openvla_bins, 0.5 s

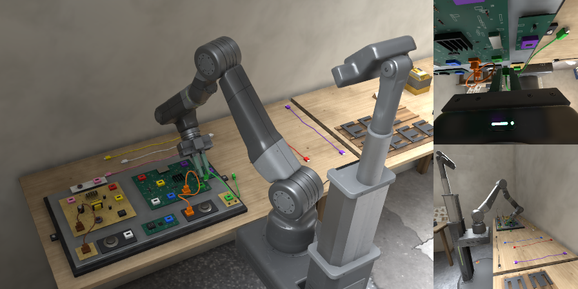R -41 95 1724, 34 93 -12, 88 -27 39, 15. Base. Camera 1206, 2 -79 -61

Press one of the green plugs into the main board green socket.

114 138 126 128 128 128 0 128 128 128
